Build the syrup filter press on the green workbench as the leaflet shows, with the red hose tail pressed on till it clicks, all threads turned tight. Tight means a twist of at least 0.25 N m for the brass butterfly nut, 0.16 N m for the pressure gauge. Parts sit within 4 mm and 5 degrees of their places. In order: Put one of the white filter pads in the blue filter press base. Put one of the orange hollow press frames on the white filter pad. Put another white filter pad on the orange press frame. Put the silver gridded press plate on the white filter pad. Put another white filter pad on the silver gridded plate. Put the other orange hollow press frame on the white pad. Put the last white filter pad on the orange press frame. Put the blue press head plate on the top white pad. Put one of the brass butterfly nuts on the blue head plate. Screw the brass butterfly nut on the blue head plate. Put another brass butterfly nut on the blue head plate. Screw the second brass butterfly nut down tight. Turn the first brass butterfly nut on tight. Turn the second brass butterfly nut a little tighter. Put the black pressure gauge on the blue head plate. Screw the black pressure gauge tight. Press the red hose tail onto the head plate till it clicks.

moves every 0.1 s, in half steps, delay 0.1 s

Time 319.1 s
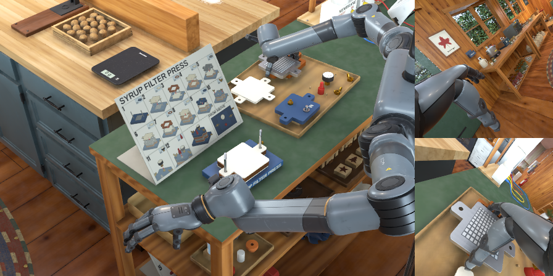C540 R566813722499600500565500576096t522484621i531623613m506619616r481617613e631734664 L467756463456589492588545516096t517513622i529394623m506393625r482393621e586697423

Rt499508503i500498501m500495501r500496502
R508508498t500499500i500501500m500501500r500501500
R506490497t500499499i500502499m500502499r500502499 L502502497
R506472494t500501499i500503498m500503498r500503498
R503462495t500500498i500503497m500503497r500503497e479496497 L501504494
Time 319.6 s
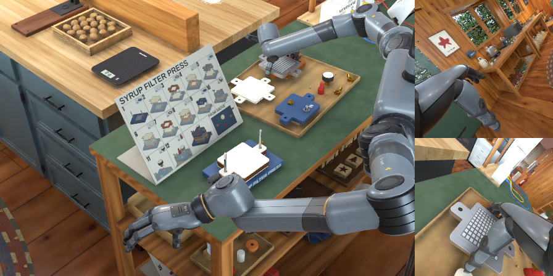C540 R567811723500600501566499575096t522482619i531624613m506620616r481619612e632733664 L467755463456589491588545516096t517513622i529394623m506393625r482393621e586697423

R501464494t499495496i501505495m500506495r499506495e473496499
R501476494t497487492i501506493m500509493r499509493
Rt496485491i501504495m500508494r499509494
Rt496488492i500502498
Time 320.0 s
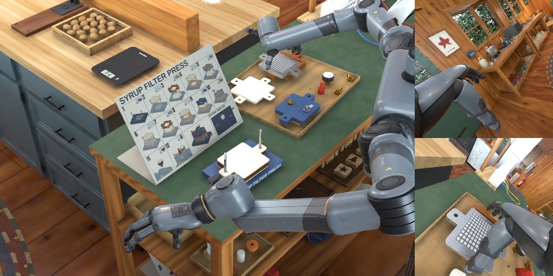C540 R566805722501600501566499575096t520473616i532629607m506627610r480626607e632730664 L467756463456589491588545516096t517513622i529394623m506393625r482393621e587697423

Rt498494494
Rt499496496m500501500
Rt499497497i500499500
Rr500501500
hold
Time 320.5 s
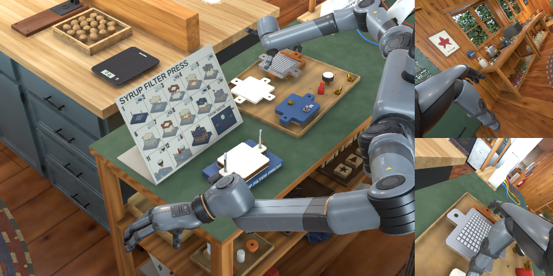C540 R566806723501600501566499575096t517463606i532630606m506631608r480631604e632730664 L467755463456589491588545516096t517513622i529394623m506393625r482393621e587697423

R500512496500504500500
R497524496500506500500
R498532495500504500500
R503536495 L499504497
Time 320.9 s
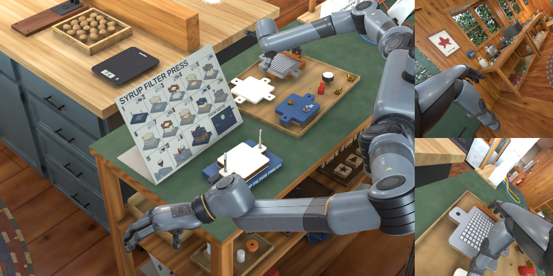C540 R565810723501600501568499573096t517463606i532630606m506631608r479631604e630733664 L467755463456589491588545516096t517513622i529394623m506393625r482393621e587697423

R500526488
R494510485501502503500
R498504487
R504504493500500500500
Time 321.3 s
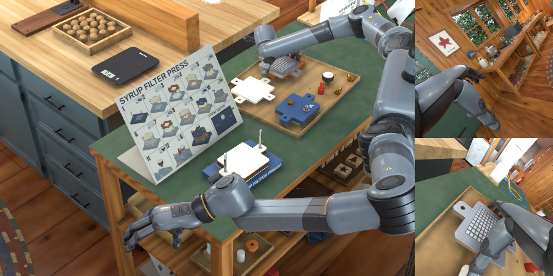C540 R564814721500600501569499573096t517463606i532630606m506631608r479631604e628735663 L467755463456589491588545516096t517513622i529394623m506393625r482393621e586697423

R505504496
hold
hold
hold
R503498495
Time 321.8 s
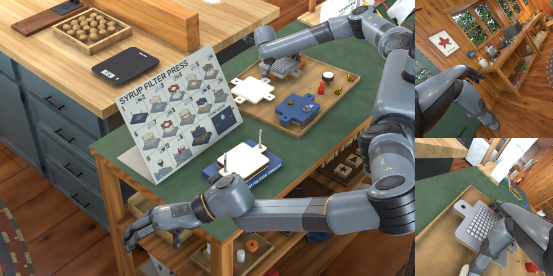C540 R565815722501600501568499573096t517463606i532630606m506631608r479631604e628735663 L467755463456589491588545516096t517513622i529394623m506393625r482393621e586697423

hold
R501498494 L501504494
hold
R501498494
Ri500500501
hold
R503500495t500503504i499494506m500495507r501495506
Rt501510509i499494506
Rt502519513i499494506m500487507r502484509
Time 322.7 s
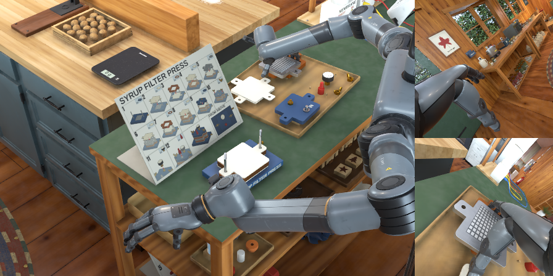C540 R564814722501600501568499573096t517464608i532629608m506629611r480629607e628735663 L467756463456589491588545516096t517513622i529394623m506393625r482393621e587697423

Rt502520512i499494505m500483506r501487508
Rt503525510i500497503m500488506r500498504
Rt504541509i499494505m500483504r501494506
Rt504545508i499492506m500482504r502483507
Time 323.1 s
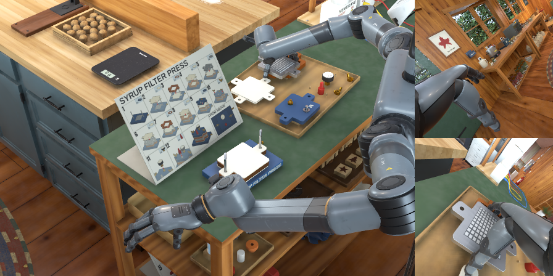C540 R564814721501600501568499573096t520479619i531627611m506622616r480624613e628735663 L467756463456589491588545516096t517513622i529394623m506393625r482393621e587697423

Rt504545509i498483509r502481507
Rt500541507i498480510m500479505
R505506498t496534505i498480510m500478505r502482507 L499502502
Rt494533505i499482509
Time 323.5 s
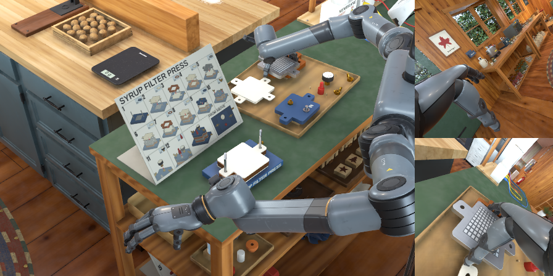C540 R564814721500600501568499573096t525489622i531626612m506621617r481621614e629735663 L468755462456589491588545516096t517513622i529394623m506393625r482393621e587697423

Rt494532505i499484508r502485506
Rt493533505i499484508m501481504
R501508494 L498504495
R501506494
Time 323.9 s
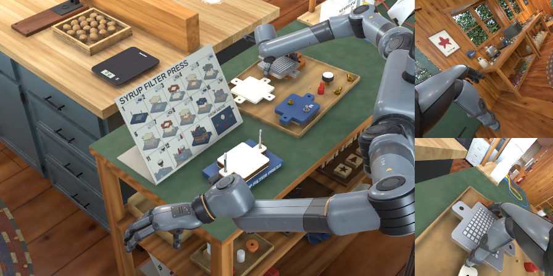C540 R564813722499600501569500573096t522488622i531624613m506620617r481620614e628735663 L467755463456589492588545516096t517513622i529394623m506393625r482393621e586697423

R503502495
R503496495 L499504497
R503492495
R503490495
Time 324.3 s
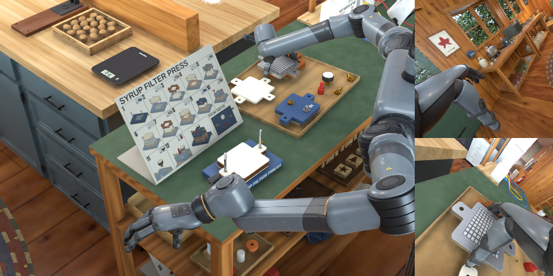C540 R564813722500600500568500573096t522487622i531624613m506620617r481620614e629735663 L467756463456589491588545516096t517513622i529394623m506393625r482393621e587697423

R504486493
hold
hold
R505494496 L500504496
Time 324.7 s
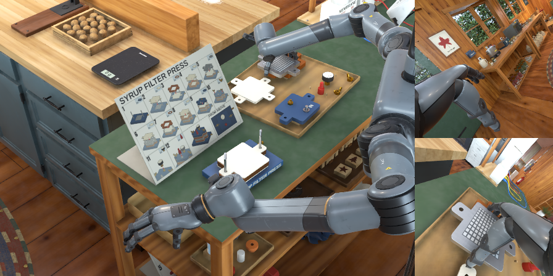C540 R564812721501600501568499573096t521487622i531624613m506620617r481620614e629734664 L467755463456589491588545516096t517513622i529394623m506393625r482393621e587697423

hold
R505494496
R504478493
R502456492
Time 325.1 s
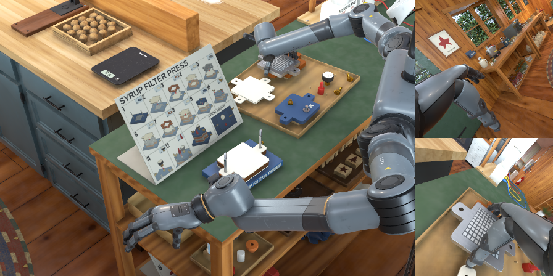C540 R564810722501600501568499573096t521487622i531624613m506620617r481620615e629733664 L467755463456589491588545516096t517513622i529394623m506393625r482393621e586697423

R497432485500494500500
R488420473500486500500
R480430457500476500500
R471450445500466500500e497482501
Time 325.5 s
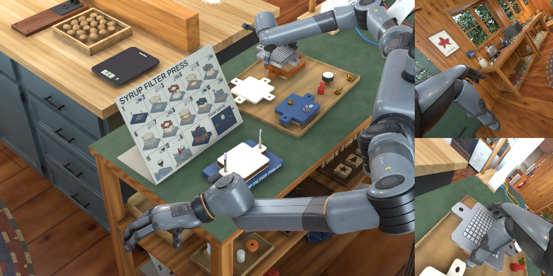C540 R561796717500600501560499580096t521487622i531624613m506620617r481620615e634727665 L467755463456589491588545516096t517513622i529394623m506393625r482393621e586697423

R465460439500462500500 L502504492
R463462438498462499500
R469464437498462499500
R470464435499462502500
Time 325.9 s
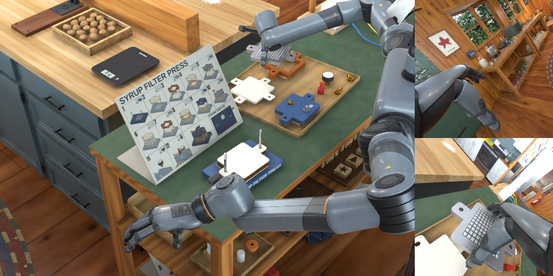C540 R553787703500600501530499595096t521487622i531624613m506620617r481620615e636722665 L467756463456589491588545516096t517513622i529394623m506393625r482393621e586696423

R473466433499464502500
R474468431500464500500 L500502496
R476470427500462500500
R478474424498462499500
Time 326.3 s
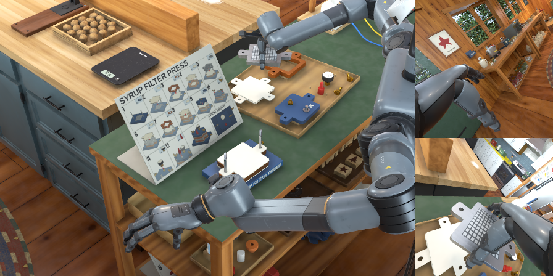C540 R547782690500600501505499600096t521487622i531624613m506620617r481620615e639719665 L467755463456589491588545516096t517513622i529394623m506393625r482393621e586696423

R480476420498464499500
R480476416499464502500e498490499
R482476408499462502500
R485478400498462499500
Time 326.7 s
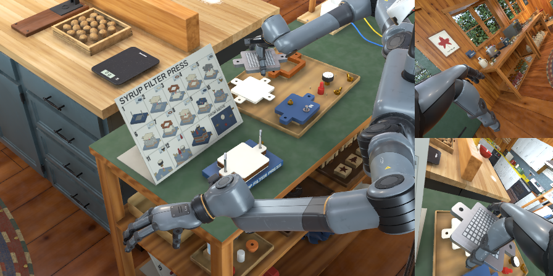C540 R543777672499600500476499597096t521487622i531624613m506620617r481620615e639717665 L467756463456589491588545516096t517513622i529394623m506393625r482393621e586697423

R486480394498464499500
R487484388499466502500 L501504494
R485490387499468502500
R482492387500472500500
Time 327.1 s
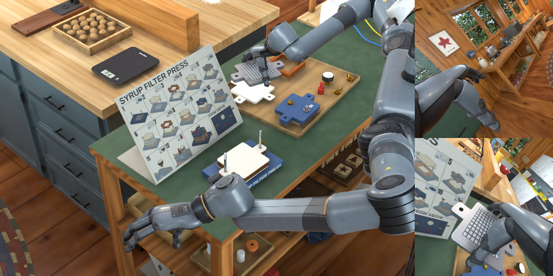C540 R540774649499600500452499588096t521487622i531624613m506620617r481620615e635719665 L467755463456589491588545516096t517513622i529394623m506393625r482393621e586697423

R478496387498476499500e455518498
R473502389498478499500
R466508392500482500500
R462514392500484500500
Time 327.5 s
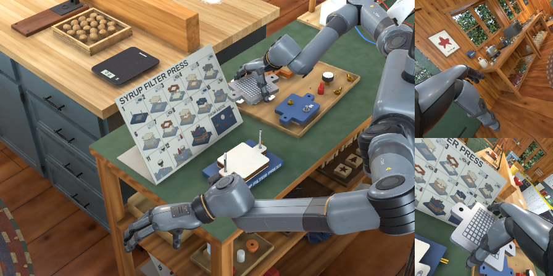C540 R533775622499600499436500577096t521487622i531624613m506620617r481620615e620726662 L467755463456589491588545516096t517513622i529394623m506393625r482393621e587697423

R456520398499488502500
R452524400499490502500e433530468
R453528408499492502500e442520468
R455526420499494502500 L500504496
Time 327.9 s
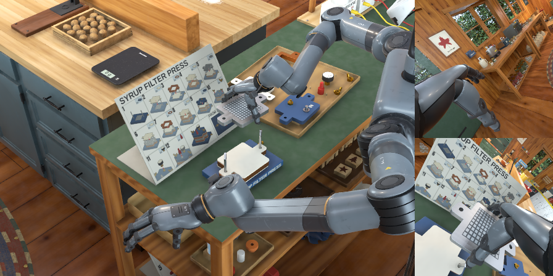C540 R522781602499600499431500572096t521487622i531624613m506620617r481620615e600733653 L467756463456589491588545516096t517513622i529394623m506393625r482393621e586697423

R466522438498494499500
R477512460 L502502497
R490504481
R499500493
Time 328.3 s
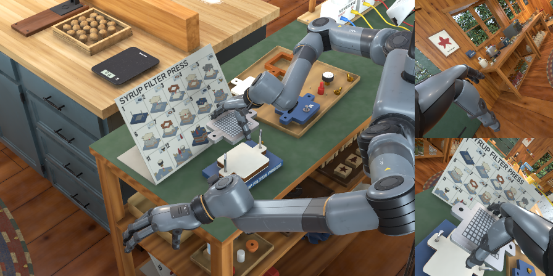C540 R518784595499600498429501571096t521487622i531624613m506620617r481620615e592736646 L467756463456589491588545516096t517513622i529394623m506393625r482393621e586697423

R502498497501500503500
hold
hold
hold
